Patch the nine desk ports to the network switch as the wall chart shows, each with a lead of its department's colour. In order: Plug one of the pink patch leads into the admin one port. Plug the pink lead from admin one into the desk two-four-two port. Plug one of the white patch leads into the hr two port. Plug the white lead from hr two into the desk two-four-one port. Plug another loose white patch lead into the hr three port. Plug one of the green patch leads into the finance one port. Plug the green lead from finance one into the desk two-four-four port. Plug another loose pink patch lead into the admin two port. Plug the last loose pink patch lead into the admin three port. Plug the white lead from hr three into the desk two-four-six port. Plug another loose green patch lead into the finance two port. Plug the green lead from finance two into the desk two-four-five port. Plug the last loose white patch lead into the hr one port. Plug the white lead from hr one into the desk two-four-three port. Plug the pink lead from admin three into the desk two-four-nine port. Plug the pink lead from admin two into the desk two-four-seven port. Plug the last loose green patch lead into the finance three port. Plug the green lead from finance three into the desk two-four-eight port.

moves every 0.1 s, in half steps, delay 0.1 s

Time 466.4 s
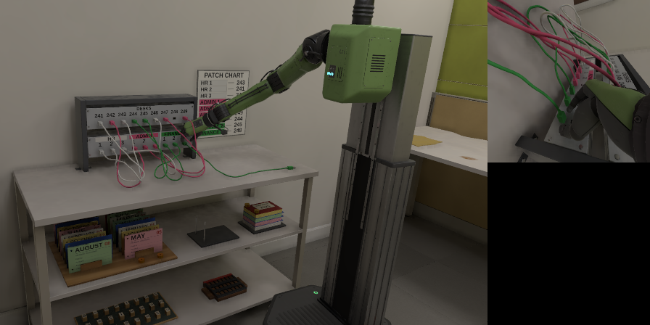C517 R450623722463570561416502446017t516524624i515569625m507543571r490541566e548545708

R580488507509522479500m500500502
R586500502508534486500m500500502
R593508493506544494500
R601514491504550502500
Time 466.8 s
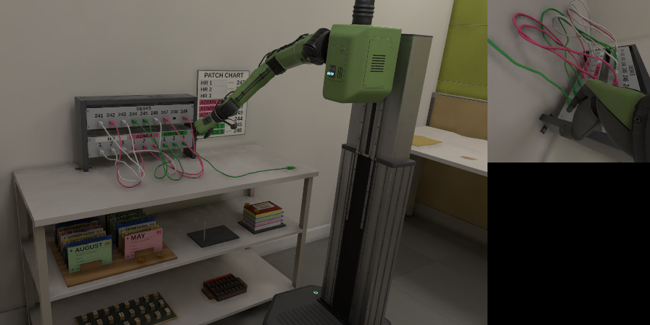C517 R466620723483571568410517460017t515524624i515569625m507543573r490541566e544527714

R608514491501552506500
R613516493502554508500
R616516494502554508500
R618518493502554508500
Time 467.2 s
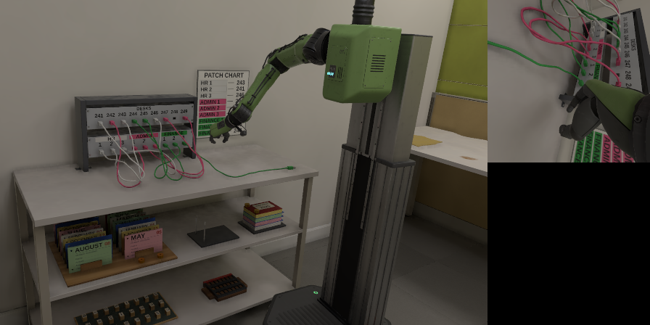C517 R488623721506570571401513495017t515524624i515569625m507543574r490541566e549528715

R616514494502554508500
R613514493504554507500
R614514495506554506500
R614512495507552505500
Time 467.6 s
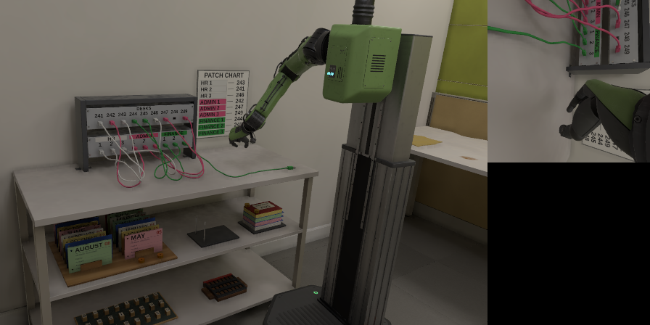C517 R517627719532570564408506539017t515524624i515569625m507543574r490541566e565539715

R616512494511552503500
R616512494513552499500
R616514494515550498500
R613512496515548498500
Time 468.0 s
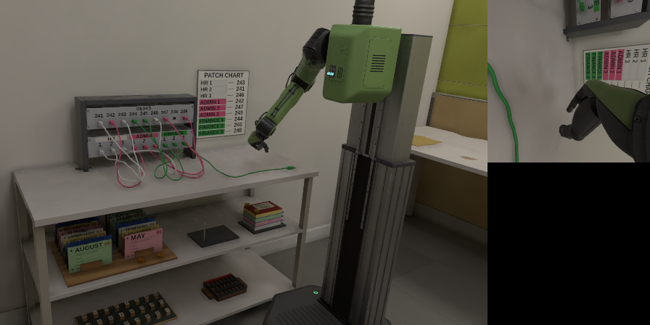C517 R539629718550567555426501567017t515524624i515569625m507543574r490541566e576547712

R604514496516542496500
R583518496515536494500
R563524497512532493500
R537528497509524492500
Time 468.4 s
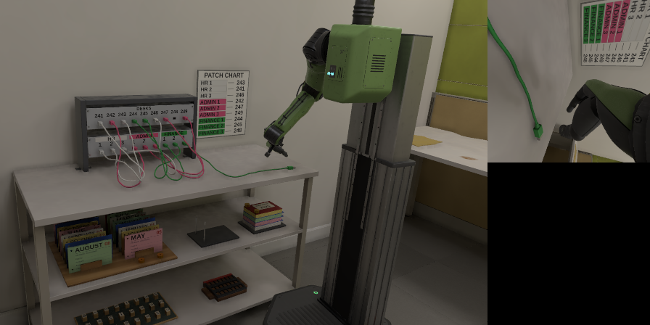C517 R561631717567560544450494586017t515524624i515569625m507543574r490541566e587554706

R520528498505516493500
R507518501
R502506499499502498500
R500500500500500500500
